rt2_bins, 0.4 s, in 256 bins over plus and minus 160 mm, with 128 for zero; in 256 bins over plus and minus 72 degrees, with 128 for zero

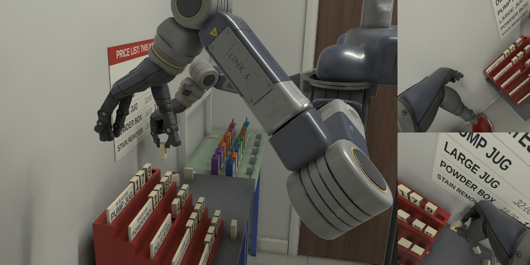R 570 -14 237, -2 11 -99, 98 22 1, 3, tips 15 33 124, 16 58 126, 7 45 64, -10 42 57, -22 41 52. L 373 418 411, 0 0 -100, -100 0 0, 96, tips 15 12 123, 21 -106 124, 4 -106 125, -13 -107 122, -28 -104 102. Base. Camera 44 961 610, 37 -88 -30, -92 -39 0

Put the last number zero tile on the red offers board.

0 131 169 121 129 128 124 255 128 128 128 128 128 128 128 128 128 128 128 128 128 128 128 128 128 128 128 128 128 0 128 128 128 128 128 128 128 128 128 128 128 128 128 128 128 128 128 128
